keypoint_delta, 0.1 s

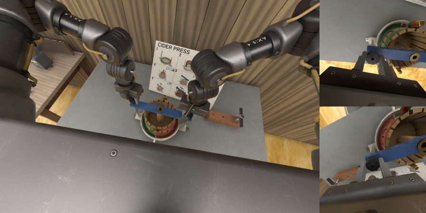R 136 533 228, 0 100 0, -92 0 39, 36. L -129 521 303, 0 100 0, 92 0 -38, 36. Base. Camera 1496, 0 89 46, 100 0 0

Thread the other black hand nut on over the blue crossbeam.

R500502499466500515533500486 L500506500491500504509500496 B500500500
